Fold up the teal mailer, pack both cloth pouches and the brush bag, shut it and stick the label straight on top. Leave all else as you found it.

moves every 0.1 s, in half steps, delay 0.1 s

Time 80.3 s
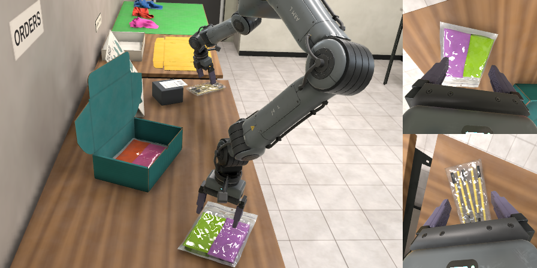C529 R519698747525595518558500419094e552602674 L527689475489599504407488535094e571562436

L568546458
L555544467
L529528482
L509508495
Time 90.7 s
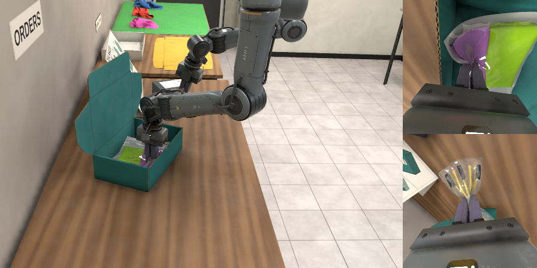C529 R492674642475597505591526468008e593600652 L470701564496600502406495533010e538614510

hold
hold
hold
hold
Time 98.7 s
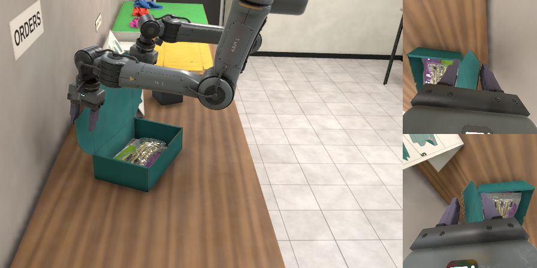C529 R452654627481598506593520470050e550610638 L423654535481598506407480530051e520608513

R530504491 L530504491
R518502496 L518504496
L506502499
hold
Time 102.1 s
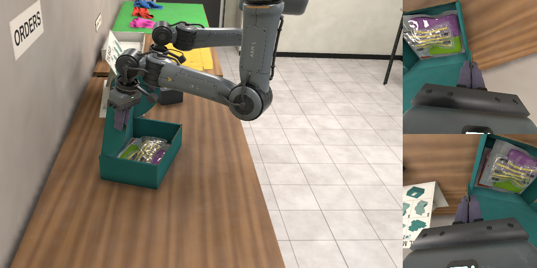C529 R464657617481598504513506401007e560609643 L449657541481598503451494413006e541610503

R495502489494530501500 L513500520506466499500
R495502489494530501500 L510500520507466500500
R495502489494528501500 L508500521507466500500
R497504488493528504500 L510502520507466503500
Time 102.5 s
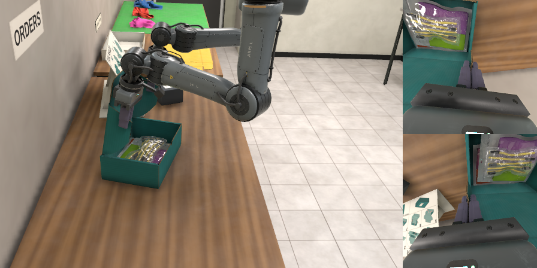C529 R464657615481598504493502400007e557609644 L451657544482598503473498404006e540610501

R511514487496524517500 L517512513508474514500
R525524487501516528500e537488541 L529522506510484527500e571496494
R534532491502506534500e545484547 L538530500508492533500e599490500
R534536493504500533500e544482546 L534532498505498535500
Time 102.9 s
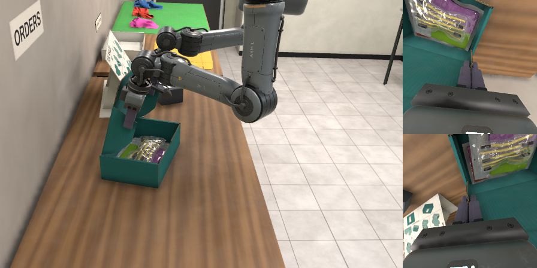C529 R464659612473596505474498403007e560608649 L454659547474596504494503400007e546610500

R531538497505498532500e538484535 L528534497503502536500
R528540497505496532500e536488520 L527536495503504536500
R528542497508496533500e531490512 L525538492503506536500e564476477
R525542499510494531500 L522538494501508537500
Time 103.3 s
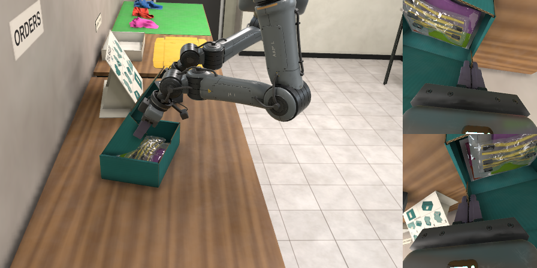C529 R472667611446584509476494403007e569604657 L462667546447584508494505400006e566606497

R522544501510492531500 L519538493499508536500
R519544500510492531500 L517540494499508536500
R516544499510494531500 L516540495500506535500
R513542499509496530500 L512538497501504532500
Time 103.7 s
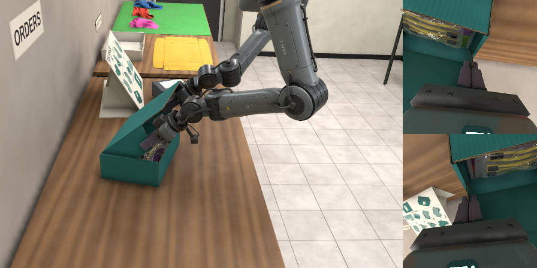C529 R477676612426566512482497402007e573603657 L466676545426567511487503401006e573602492

R508526498506498517500 L506522499503502520500
R503510498 L501506502501500506500
L498498501
R501502497
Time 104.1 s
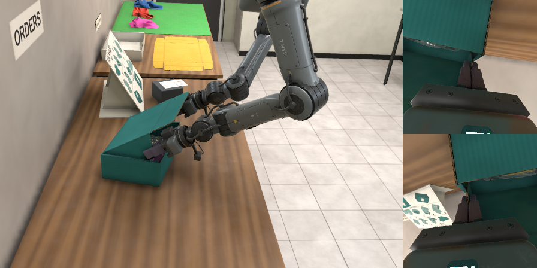C529 R478681612417554513483498401007e574604653 L468682544417555513485502401006e573602493

L500498500500500500516
hold
hold
hold
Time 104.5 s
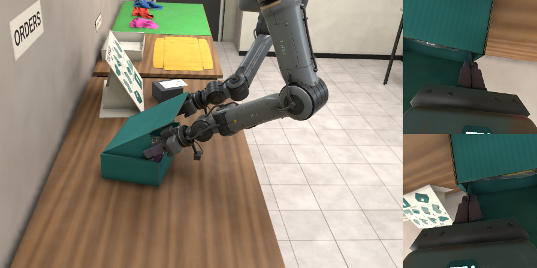C529 R478681612417555513483498401007e574604653 L468682544417555513485502401006e573602493

R502502499500500500500
hold
hold
L522490494
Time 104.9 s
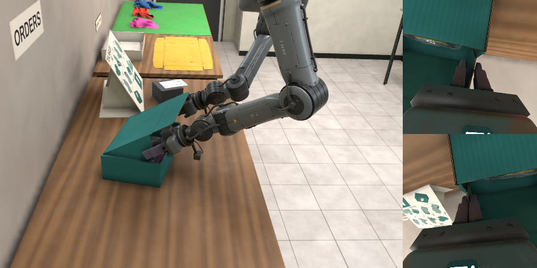C529 R478682611417554513483499401007e574604652 L468681544417555513485502401022e573602493

L553470486
L569462474
L563462461
L532474441499502498500
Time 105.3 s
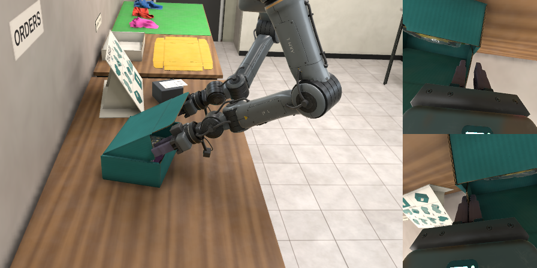C529 R479682611417554513483499401007e574604652 L477676541417555513485502401022e580597488

L495494419500506493540
L455498422502508487540
L429490442500512481540
L413484469501516478540
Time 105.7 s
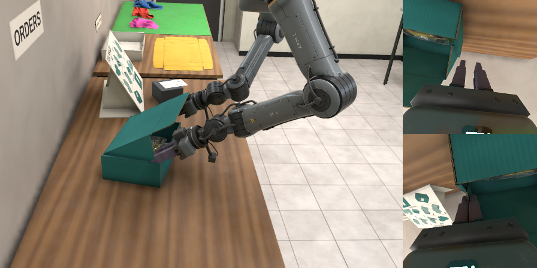C529 R479682611417554513483499401007e574604652 L477673526421559516482503402022e581591473

L407480487501516476540
L409482512502516473540
L414488536500516474540
L418494550501516476533
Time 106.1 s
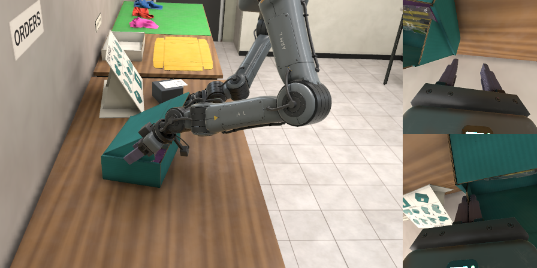C529 R479682611417554513483499401007e574604652 L458669523436572526471508405061e562594463

L423496561503516475500
L427496568502518473500
L437500576500518474500
L455506587500518474500
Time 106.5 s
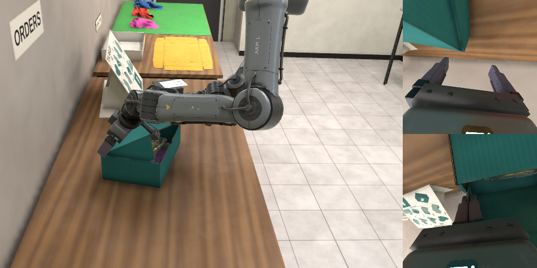C529 R479682611417554513483499401007e574604652 L440668536454582533462515409094e538602472

L478512598502518473500
L491516604502518473500
L496520604502518473500
L497522603502518473500
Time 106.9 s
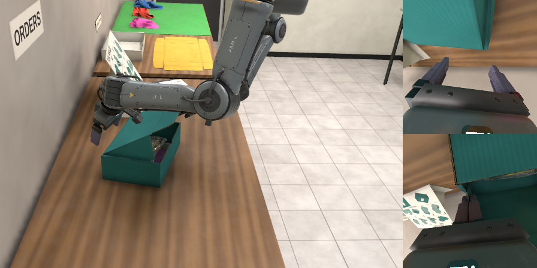C529 R479682611417554513483499401007e574604652 L433670557476589539454525415094e517605490

L502526599500518474500
L511536587500516477500
L522550566501512478500
L525554541502508485500
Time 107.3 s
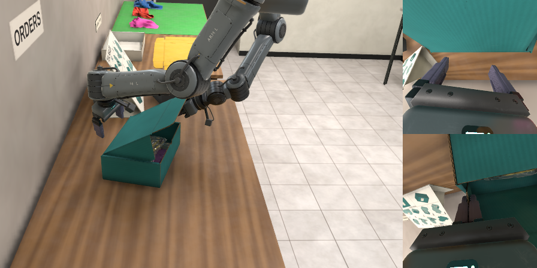C529 R479682611417554513483499401007e574604652 L434677578499591541449535421094e499599510

R500502500500500500515 L520546518500506493500
L511528503
L504512500
hold
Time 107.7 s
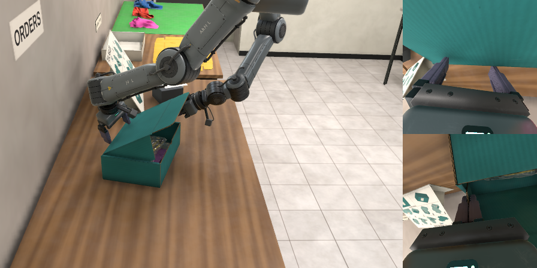C529 R479682611417554514484500401007e574604652 L438686584507591541448539424094e494595518

hold
hold
hold
hold
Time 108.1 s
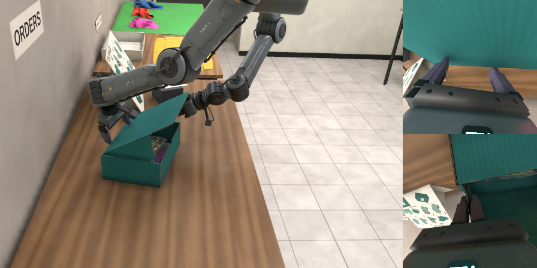C529 R479682611417554514483499401019e574604652 L438686584507591541448539424094e494596518

hold
R521486496
R554470493
R577458488497500499500
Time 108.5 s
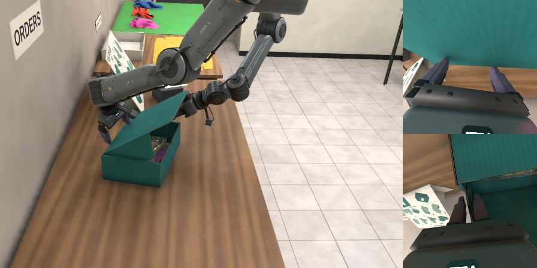C529 R480680611417554513483499401022e575604653 L438686584507591541448539424094e494596518

R580452481496498498478e546474526
R577448476494494494500 L502502499
R572444472491490489500
R563438466486488485500
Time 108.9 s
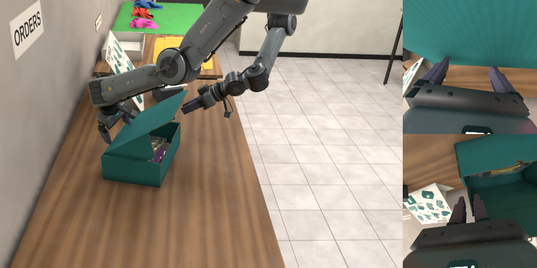C529 R497670607418557510486496401018e586598658 L438686584507591542448539424094e494596518

R552432459485488483500
R523432453486488485500
R489434444486488485500
R466438437484488486500e480518486
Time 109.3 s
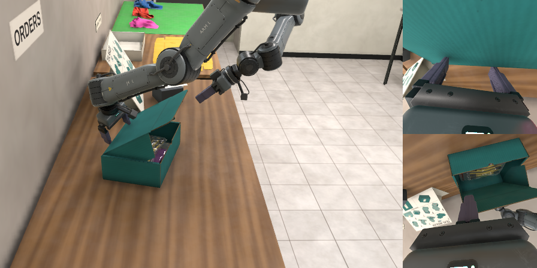C529 R508656598426567496494487401000e592592665 L438686584507591542448539424094e494596518

R460446431484486486500e471528476
R463468431486488485500e468532468
R466496434487490487500
R477508455492492491500
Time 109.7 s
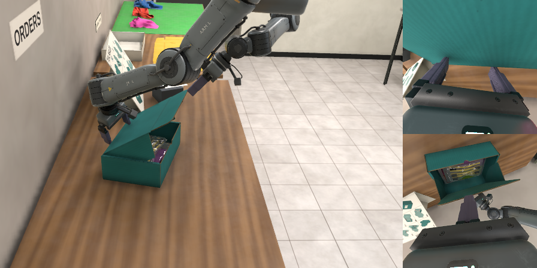C529 R501645585433573483501478403000e587597660 L438686584507591542448539424094e494596518

R491506482
hold
hold
hold
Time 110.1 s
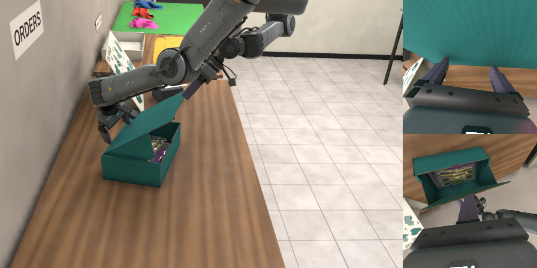C529 R497646578438575477503473404000e583600656 L438686584507591541448539424094e494596518

hold
R487508498
R476514499
R477512497498498501500
R489512497
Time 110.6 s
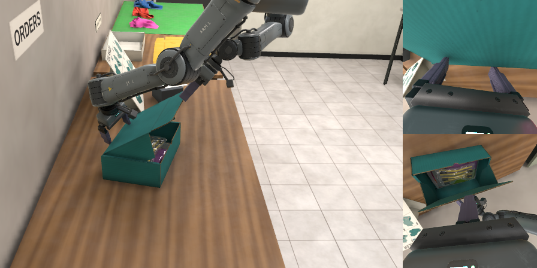C529 R494647577438575477504473404000e581601656 L438686584507591541448539424094e494596518

R501518497500500500500
R508524498
R511530498501500506500
R511534498503500512500
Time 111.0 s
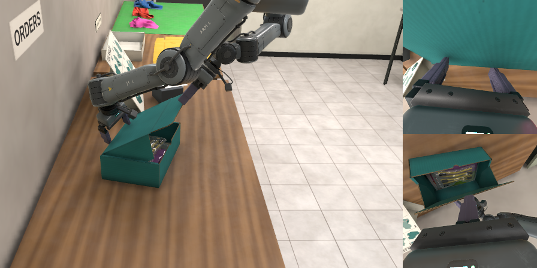C529 R494651577439575476504472404000e580601657 L438686584507591541448539424094e494596518

R509538499503500517500
R503540501503500520500
R498542501503500520500
R492544502504502518500
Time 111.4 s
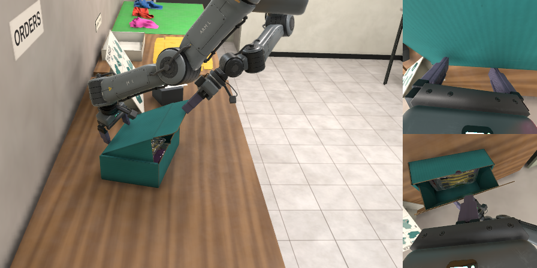C529 R497658576431569477507475404000e582600657 L437686584507591541448538424094e494596518

R483546503503502512500
R474546504e474512492
R462542507
R458538507
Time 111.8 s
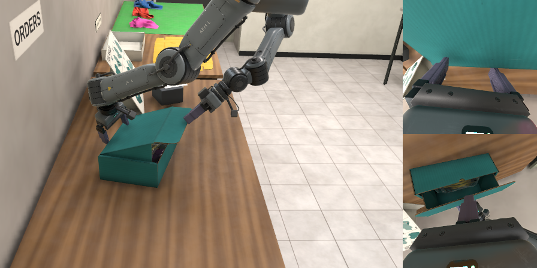C529 R498668576427564478509477403000e581601656 L436686584505591541446537424094e493595518

R465534505
R468526505
R468520505499500494500
R470516504496500486500 L507502503500498496500
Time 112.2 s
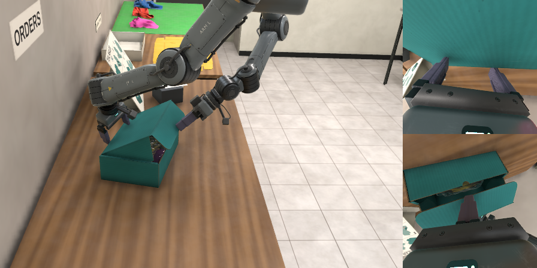C529 R491675577426563478509477403000e576603654 L437686584506591541447538424094e494596518

R474516504496500479500 L507506503
R479520504495500473500 L508508502501498497500
R489526502495500468500 L508512502
R500532500496500470500 L510518501501498497500
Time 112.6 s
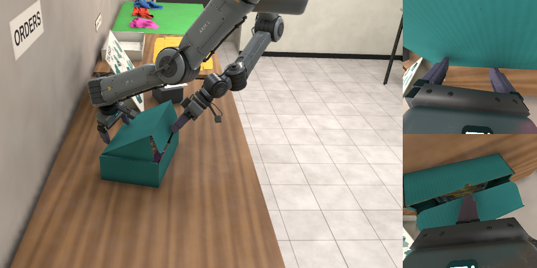C529 R487679578434572477506474404000e572604655 L437686584507591541448538424094e494595518

R504536500497500476500 L510520501
R504536500497500483500 L509520499
R503522501 L509518499
R501508502
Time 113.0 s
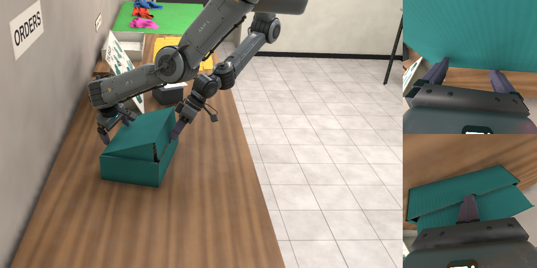C529 R487687578451583474500470405000e569605654 L437688584507590542448539424094e493595519

hold
R500500500500500500500
R502498499 L509512499
R512498497 L505516497497498499500
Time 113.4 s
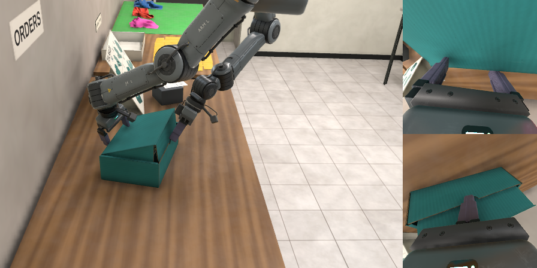C529 R487688578452584473499469405000e569605654 L437688584507590542448540424094e492594519

R527494498e511496510 L500520496497496499500
R551486504e525488522 L499524494
R566474516503498501533e538478535 L501526494
R559460543510492508500 L501526494
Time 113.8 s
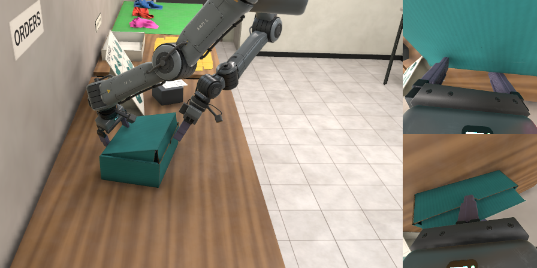C529 R493686578452583473499469405000e572604656 L437690584508590543449541424094e491593520

R540452569517484516500 L501526494
R526458588521480520500 L501522494
R514466595523478521500 L500516496
R508474601524478520500 L495498496
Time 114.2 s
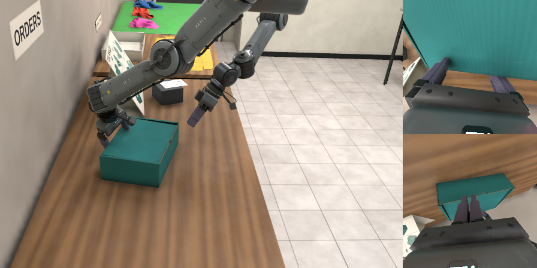C529 R502678589448582477510478403009e578595671 L437692584508590543449541424094e489591522

R506476602524480520500 L491476496494500506460
R505476600523480521500 L490444499497506514460e528528454
R504476603521480520500 L497422499499516522460
R504476603521480520500 L510416494500520526500
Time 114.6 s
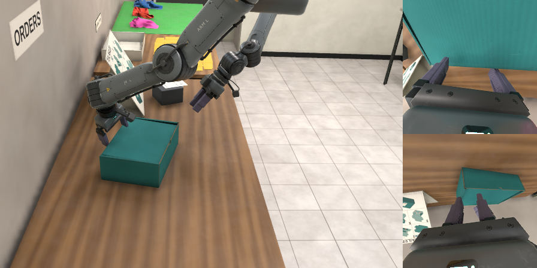C529 R504671614437576482529501404033e579583687 L435686584505591542446538424094e492595517

R506478602523480521500e483432560 L523416491501520525460e539524434
R506478602523478521500 L526418489503522524460
R504476603523478521500 L525418487503522524460
R504476603521480520500 L528418488501520525462
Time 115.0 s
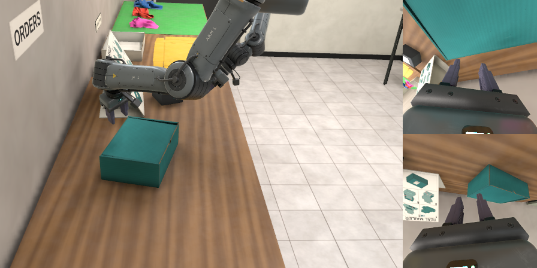C529 R506665637429568483543523412033e575568701 L440668582494590542429526434038e501600503

R508476601523480519500 L529418487501520525500
R506476602524480520500 L528418488501522525500
R506478602523480521500 L525420487500522523500
R504478603523480521500 L524428490501518521500
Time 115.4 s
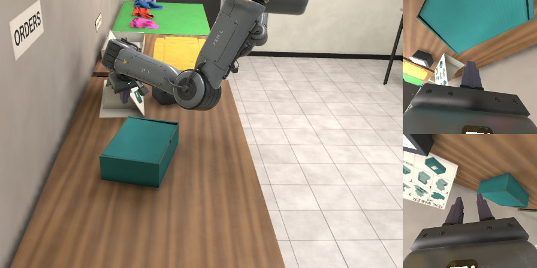C529 R507660660422560482551544426033e571554709 L446649579483588545416511447000e507602493

R504476603521480520500 L520438490502516518500
R506476602521480520500 L510464494500510512500
R505476600523480521500 L502488499
R506478602523480521500
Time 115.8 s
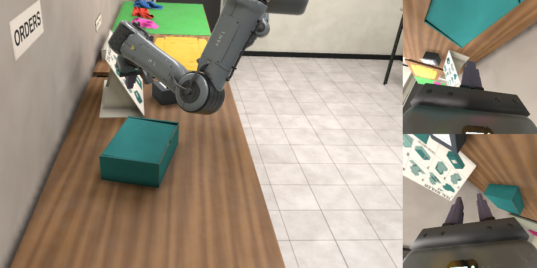C529 R508655680417552479553561441033e568546712 L450637577477585548410500456000e509601487

R506478602521480520500
R505476600521480520500
R503476601523480521500
R503476601523480521500
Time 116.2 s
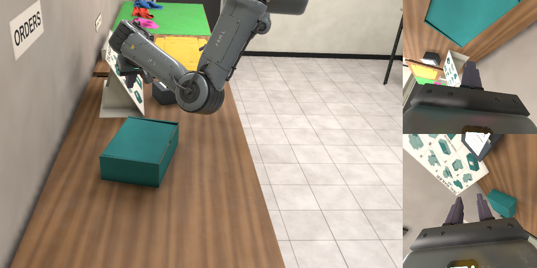C529 R510650702414543473550577461033e569546712 L451636577477585547410500457000e508601487

R501478598521480520500
R497484586521482520500
R493494572523482519500e516602446
R477520540522482517500e496600444
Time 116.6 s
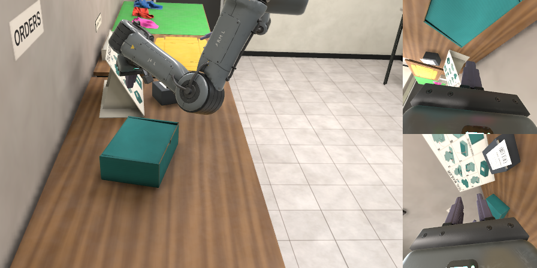C529 R510644726413533465540590486033e573560706 L450636577477585547410500457000e508601487

R459546506522482517500e460594447
R445556482520482518500e437580454
R444554473518484517500
R463534483511490510500
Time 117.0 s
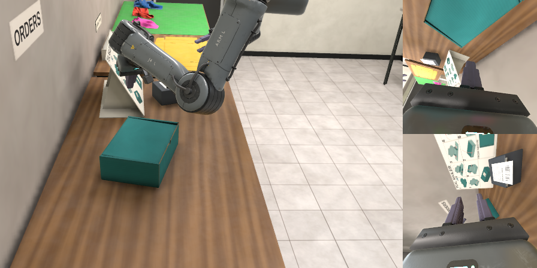C529 R503652729414528457528596506033e566581694 L450636577477585547410500457000e508601487

R487512494
R501502502502500499500
hold
hold
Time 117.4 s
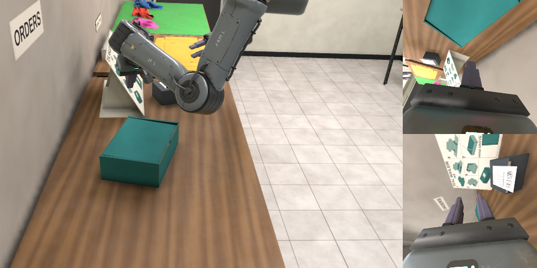C529 R498656727415526455523597512033e560585691 L451636577477585547410500457000e508601487

hold
R501504502 L500502500
R500512500e497512499 L500510500e503512501
R499524498e500524500 L500524500e503526501
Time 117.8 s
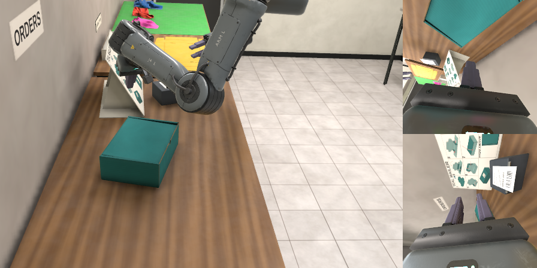C529 R498657727415526455523597512033e559585691 L450637577477585547410500457000e508601487

R500536500e500536500 L502538499e503538501
R501546502e493544497 L500548500e503542498
R498550501e491546496 L500550500e503542498
R500546500e493544497 L500546500e503542498
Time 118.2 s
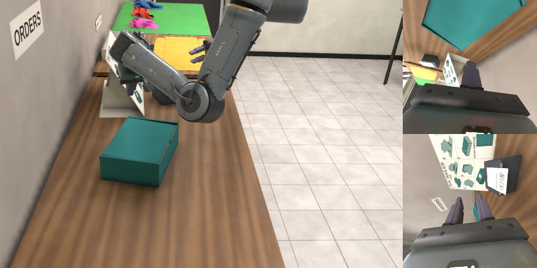C529 R498664727415526455523597512033e559593690 L451645577477585547410500457000e509608487

R500542500e497542499 L500540500e502542499
R501540502e500540500 L500538500e500540500
R498538501e501538502 L500538500e500540500
R500538500e501538502 L500538500e500540500
